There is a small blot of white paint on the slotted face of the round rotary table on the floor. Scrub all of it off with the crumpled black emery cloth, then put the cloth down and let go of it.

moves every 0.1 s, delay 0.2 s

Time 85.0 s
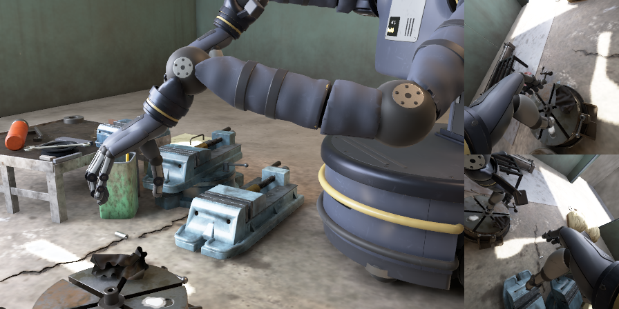C516 R488540481500600500402500479096t515488623i521606624m504606625r487607622l472604602e512480567 L459573430501600500599499512070t515496624i521410626m504410625r488410622l472408608e560534412

L490528505
L495518502500500501500
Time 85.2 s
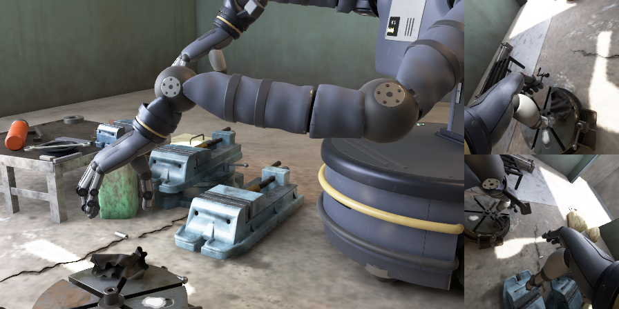C516 R488540481500600500402500479096t515488623i521606624m504606625r487607622l472604602e512480567 L455581433501600500599499512070t515496624i521410626m504410625r488410622l472408608e557534418

L498509500
hold
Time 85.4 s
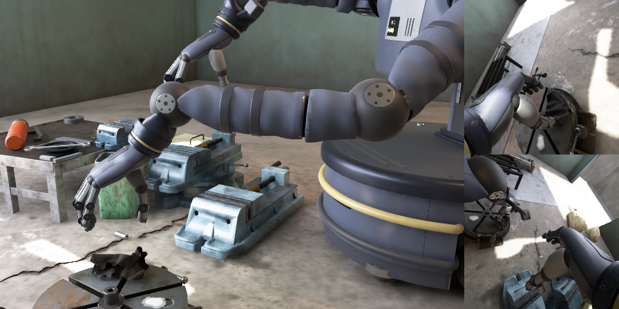C516 R488540481500600500402500479096t515488623i521606624m504606625r487607622l472604602e512480567 L453585434500600500599500512070t515496624i521410626m504410625r488410622l472408608e556535420

hold
hold
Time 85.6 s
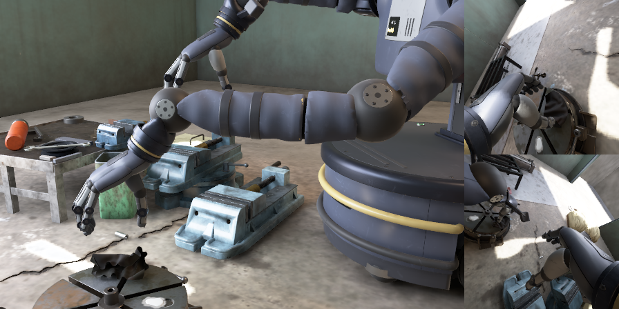C516 R488540481500600500402500479096t515488623i521606624m504606625r487607622l472604602e512480567 L453586434500600500599500512070t515496624i521410626m504410625r488410622l472408608e556535420

hold
L500507499
